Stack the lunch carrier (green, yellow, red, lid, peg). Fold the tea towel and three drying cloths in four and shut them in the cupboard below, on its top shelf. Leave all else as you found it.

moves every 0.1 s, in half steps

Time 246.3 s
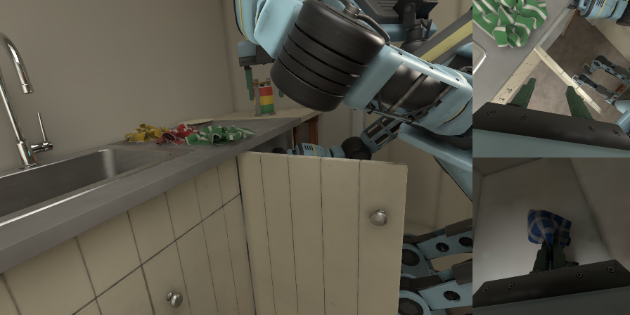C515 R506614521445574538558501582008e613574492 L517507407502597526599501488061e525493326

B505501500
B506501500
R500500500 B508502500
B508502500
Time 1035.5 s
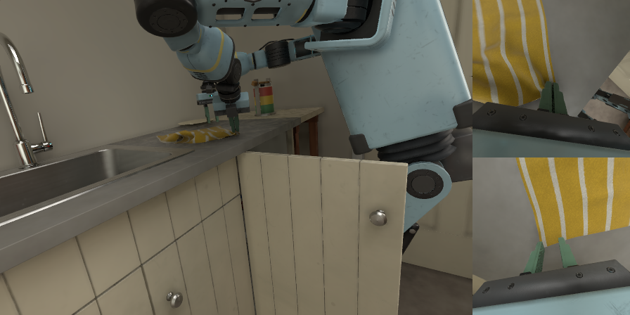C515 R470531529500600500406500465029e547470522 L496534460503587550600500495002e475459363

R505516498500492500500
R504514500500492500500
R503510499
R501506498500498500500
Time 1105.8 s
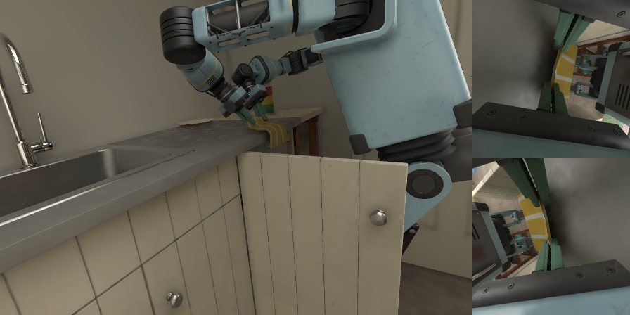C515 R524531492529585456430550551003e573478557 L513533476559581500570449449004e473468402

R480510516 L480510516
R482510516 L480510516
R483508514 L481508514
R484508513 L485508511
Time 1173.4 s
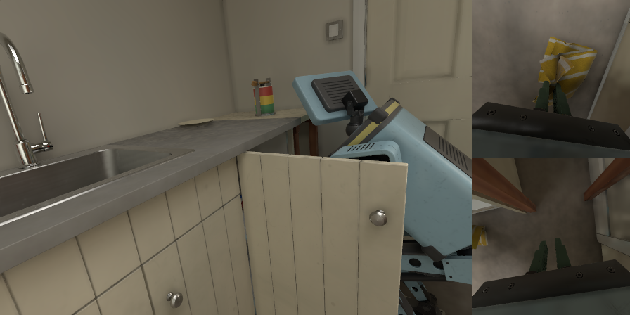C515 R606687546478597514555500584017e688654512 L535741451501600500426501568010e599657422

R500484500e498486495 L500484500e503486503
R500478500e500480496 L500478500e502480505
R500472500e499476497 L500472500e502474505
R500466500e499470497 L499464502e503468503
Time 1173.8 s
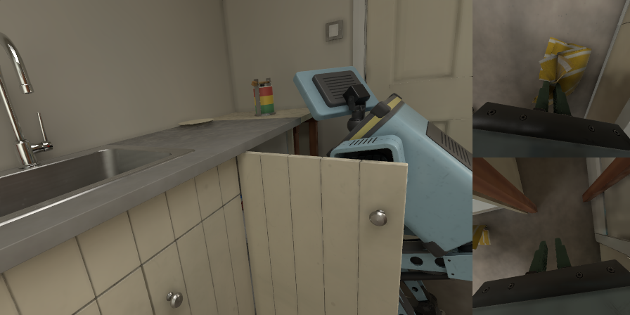C515 R606681546478597514555500584017e687650511 L535735451501600500426501567010e600653422

R500460500e499466497 L499458502e503462503
R500452500e497462497 L499452502e505458504
R498446499e497460497 L500448500e506456502
R498448499501500503500e497458497 L498448499e504456502
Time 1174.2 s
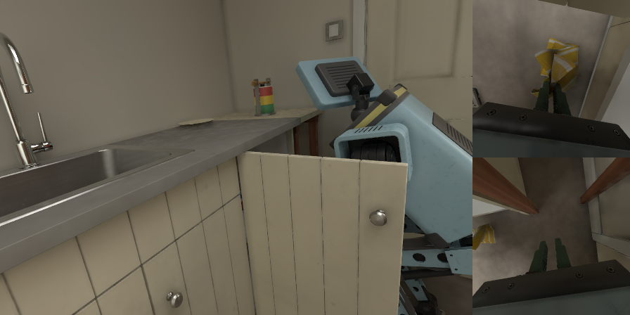C515 R606670546478597514555500584017e686642511 L535724451501600500426501568010e600644423

R500456500e499458497 L497456501e501456503
R502460501e501458498 L499460502e499456502
R499460502e498458499 L499460502e500454500
R500460500e498458499 L498460499e502454501
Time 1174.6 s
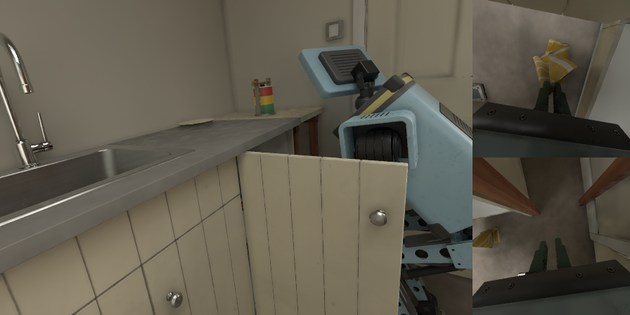C515 R606661546477596514555501584017e687633510 L535715451501600500426501568010e600635423

R500462500e500458500 L498462499502500501500e499456502
R500462500e498458499 L499460502e502456501
R500462500e498458499 L500460500e499456502
R500462500e501458498 L500462500e497456501
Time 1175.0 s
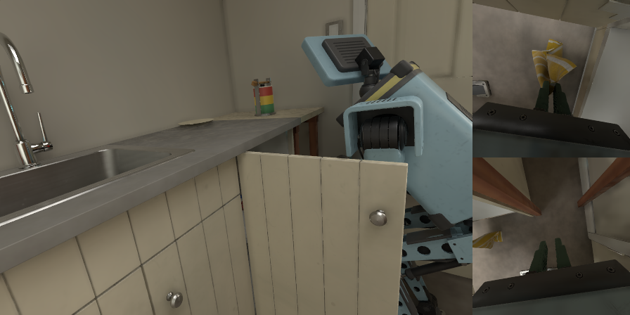C515 R606652546477596514555500584017e686624510 L534706451500600501426500568010e600625424

R500458500e498458499 L500458500e497454501
R500460500e498458499 L500460500e499454502
R500462500e500458500 L500462500e499456502
R500462500e500458500 L500462500e497456501
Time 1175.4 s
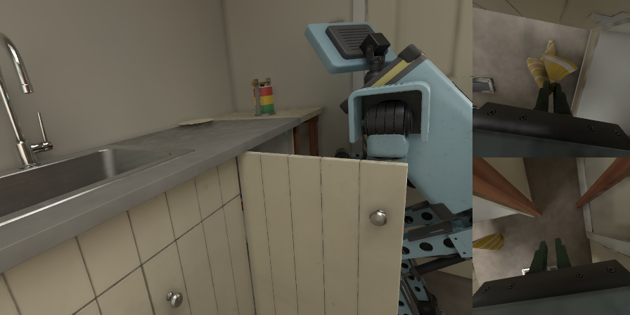C515 R606643546477596514555501584017e687615510 L534697451500600501426500568010e600615424

R500462500e498458499 L500462500e497456501
R499458502e498458499 L500458500e500456500
R500458500e498460499 L500458500e500456500
R500460500e498460499 L500460500e499458502
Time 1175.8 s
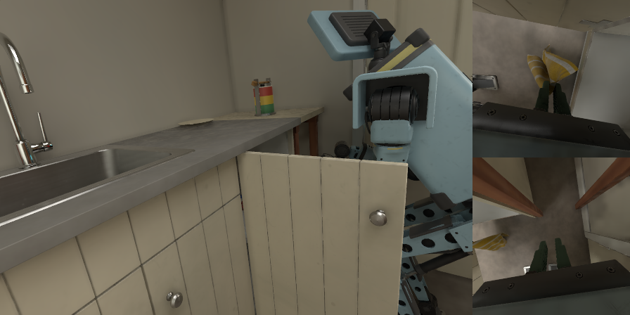C515 R606634546477596514555501584017e686606510 L534688451500600501426500568010e600606424

R500462500e498460499 L500462500e499458502
R500460500e497460501 L500458500e500458500
R500460500e499460502 L500460500e500460500
R500462500e499462502 L500462500e499460502
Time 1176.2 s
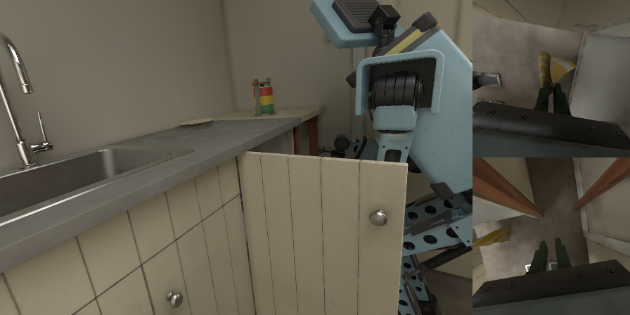C515 R606627546477596514555501584017e686597510 L534681452500600501426500568010e600597425

R500460500e498462499 L501460498e502462501
R500460500e498462499 L500460500e502462501
R500460500e498462499 L500462500e499460502
R500460500e497462501 L500460500e499460502
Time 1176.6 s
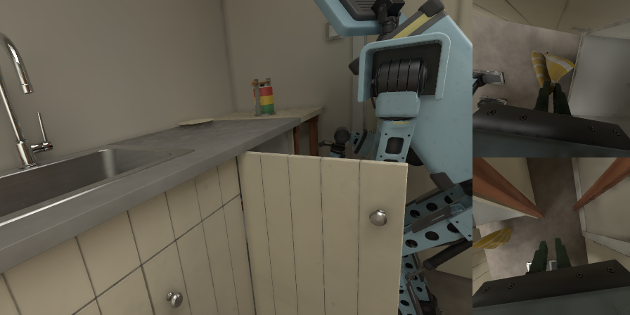C515 R606617546477596514555501584017e686589509 L534671451500600500426500568010e600588425

R500460500e497462501 L500458500e502460501
R500460500e497462501 L499458502e502460501
R499460502e497462501 L499460502e499460502
R499458502e497462501 L500458500e501460503
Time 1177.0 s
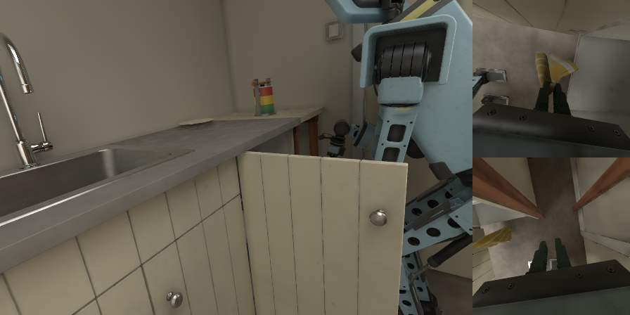C515 R605608546477596514555501584017e686580510 L534662451500600501426500568010e600579425

R500460500e497462501 L500460500e502460501
R501460498e500462500 L500460500e500460500
R501458498e497460501 L500458500e502458501
R500460500e499460502 L500460500e499458502
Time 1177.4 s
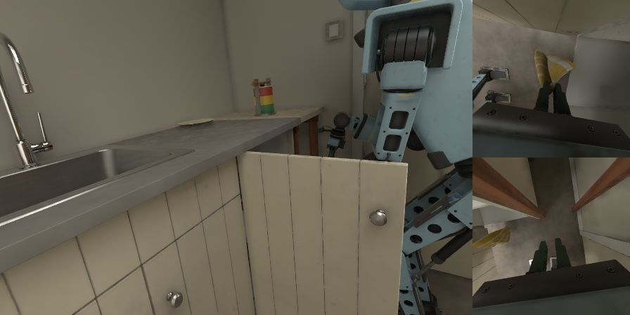C515 R606599546477596514555501584017e686572510 L534653452500600501426500568010e600570425

R500460500e499460502 L500460500e499458502
R500462500e500458500 L500460500e499456502
R500464500e501456498 L503464499e497454501
R500468500e503454499 L503468499e495452502
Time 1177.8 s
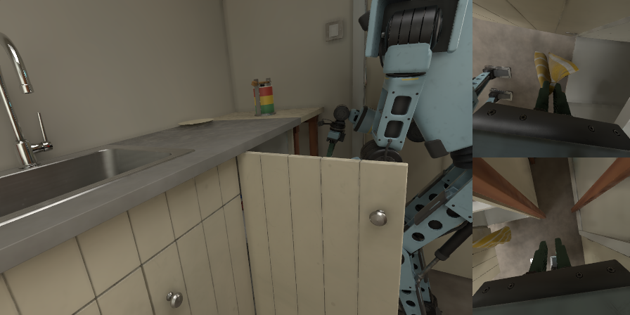C515 R605591546477596514555501584017e686563510 L534645451500600500426500568010e600561426

R501474498e503460499 L501474498e493456501
R503482499e503472499 L501482498498500499500e496470500
R503490499499500497500e501484498 L503490497e500482500
R503494499e498492499 L503494497
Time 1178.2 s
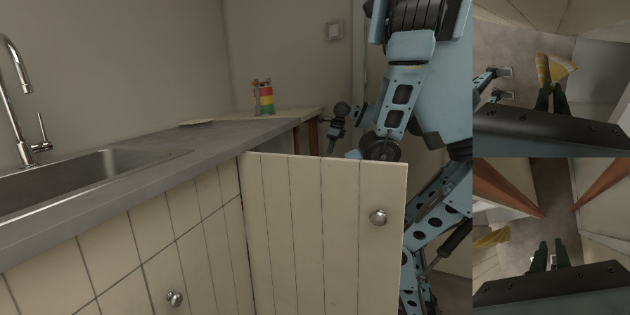C515 R606587546478597514555500584017e687556509 L535641451501600500426501568010e599554426

Re500498500
R500500500 L500498500
hold
L499498502
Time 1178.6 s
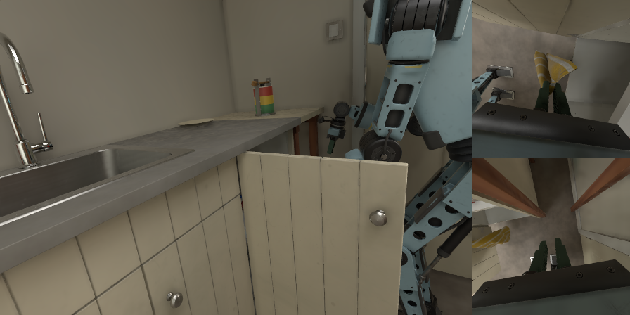C515 R606588546478597514555500584017e687556509 L535641451501600500426501568010e599553426

hold
hold
hold
R500498500
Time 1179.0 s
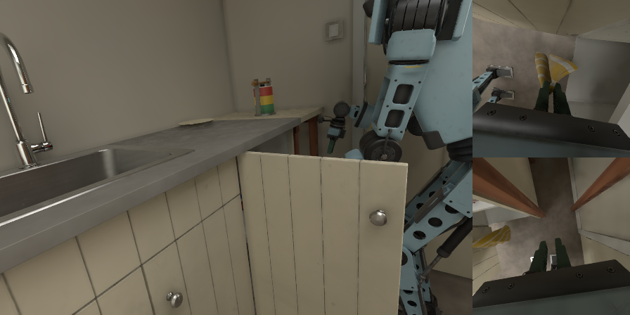C515 R606588546478597514555500584017e687556509 L535641451501600500426501568010e599553426

hold
hold
hold
hold
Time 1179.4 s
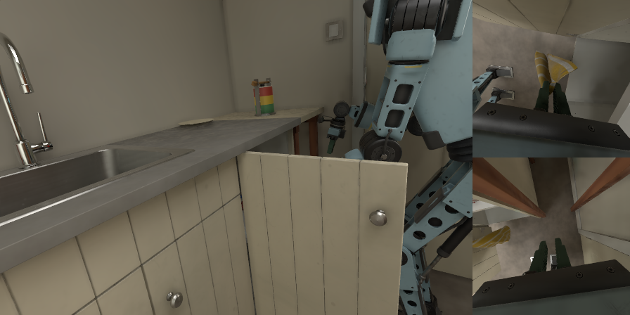C515 R606587546478597514555500584017e687556509 L535641451501600500426501568010e599553426

hold
hold
hold
hold
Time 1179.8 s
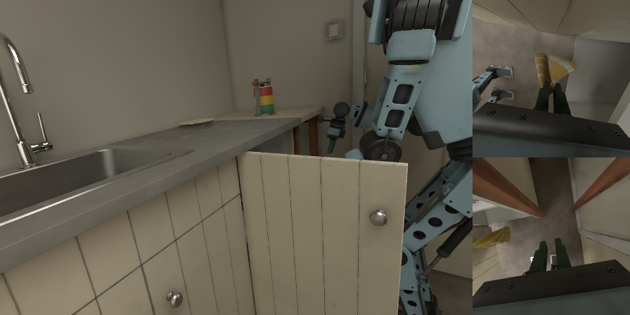C515 R606587546478597514555500584017e687556509 L535641451501600500426501568010e599553426

hold
hold
hold
hold
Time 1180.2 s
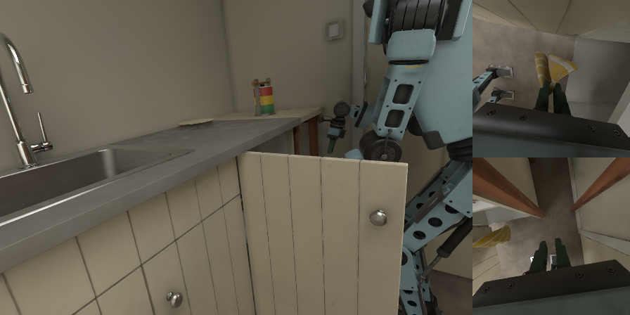C515 R606587546478597514555500584017e687556509 L535641451501600500426501568010e599553426

hold
hold
hold
hold
